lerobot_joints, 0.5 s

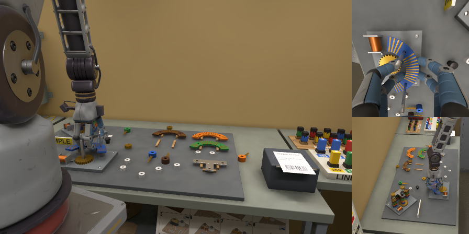R joints -30 42 119 0 20 15, 643 232 56, -1 0 -100, 97 26 -1, 25, tips 18 -20 146, 18 21 146, -18 21 146, -18 -21 146. Torso joints 498. Base. Camera 84 -312 388, 87 38 -31, 40 -92 1
{"j1.pos": -29.6, "j2.pos": 41.6, "j3.pos": 119.3, "j4.pos": 0.1, "j5.pos": 19.7, "j6.pos": 14.6, "grip.pos": 20, "thumb_x.pos": 18.1, "thumb_y.pos": -20.5, "thumb_z.pos": 146.2, "index_x.pos": 18.4, "index_y.pos": 20.9, "index_z.pos": 146.1, "middle_x.pos": -18.4, "middle_y.pos": 20.9, "middle_z.pos": 146.1, "ring_x.pos": -18.4, "ring_y.pos": -20.6, "ring_z.pos": 145.9, "t1.pos": 498.3, "forward.pos": 0.0, "left.pos": 0.0, "turn_left.pos": 0.0}

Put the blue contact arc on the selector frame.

{"j1.pos": -29.6, "j2.pos": 43.4, "j3.pos": 119.0, "j4.pos": 0.1, "j5.pos": 18.0, "j6.pos": 14.6, "grip.pos": 22, "thumb_x.pos": 18.2, "thumb_y.pos": -21.6, "thumb_z.pos": 146.3, "index_x.pos": 18.4, "index_y.pos": 22.9, "index_z.pos": 146.3, "middle_x.pos": -18.4, "middle_y.pos": 22.9, "middle_z.pos": 146.3, "ring_x.pos": -18.4, "ring_y.pos": -21.7, "ring_z.pos": 145.9, "t1.pos": 498.3, "forward.pos": 0.0, "left.pos": 0.1, "turn_left.pos": 0.0}
